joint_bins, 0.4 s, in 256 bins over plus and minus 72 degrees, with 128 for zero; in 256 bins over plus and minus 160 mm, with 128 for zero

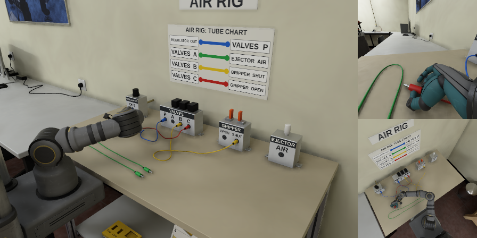R joints 44 77 74 103 -25 41 -18, 412 238 1, -56 39 -73, 57 82 0, 15, tips 14 20 91, 14 59 92, 5 37 63. Torso joints 509. Base. Camera -292 -836 602, 71 58 -40, 62 -78 -3

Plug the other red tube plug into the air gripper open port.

128 128 128 128 128 128 128 27 129 132 128 129 124 128 128 128 128 128 128 128 128
